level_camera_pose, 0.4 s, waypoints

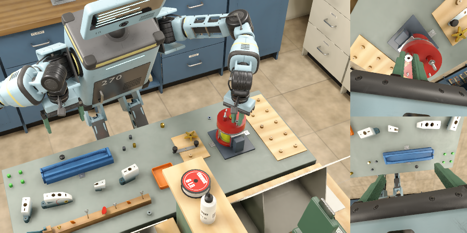R -404 1135 1100, -1 100 -1, -87 -1 -50, 110. L 216 1277 1237, -1 100 0, -83 0 55, 17. Base. Camera 1424, -1 71 70, 100 2 0
R399784525499600499413499450110 L554819559499600500417500555017 B500500500

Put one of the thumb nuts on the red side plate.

L554821559499600500417500555000
